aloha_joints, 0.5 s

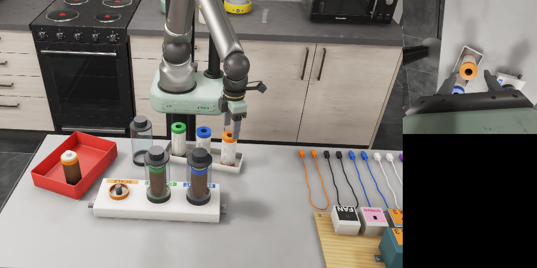R joints -18 20 12 111 -6 50 103, 448 218 157, 0 0 -100, 94 34 0, 66. Torso joints 579. Base. Camera 1514 161 911, -81 -3 -59, -5 100 2
[-0.311, 0.352, 0.216, 1.930, -0.099, 0.869, 1.802, 0.60, 0.579, 0.000, 0.000, 0.000]

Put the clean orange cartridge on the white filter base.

[-0.322, 0.410, 0.200, 1.977, -0.116, 0.765, 1.815, 0.58, 0.579, 0.000, 0.000, 0.000]
